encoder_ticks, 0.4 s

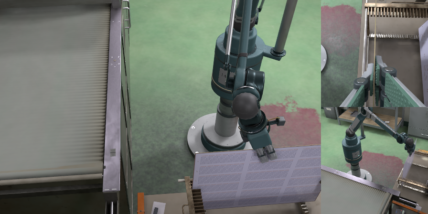R joints -19 38 109 24 97 75, 882 418 1128, -25 34 -91, 82 57 -1, 1. Torso joints 168. Camera 1762 486 2192, -60 -36 -71, -50 86 -1
1834,2479,3292,2320,3155,2907,1,168

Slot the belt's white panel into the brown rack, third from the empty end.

1834,2478,3292,2318,3154,2907,35,168
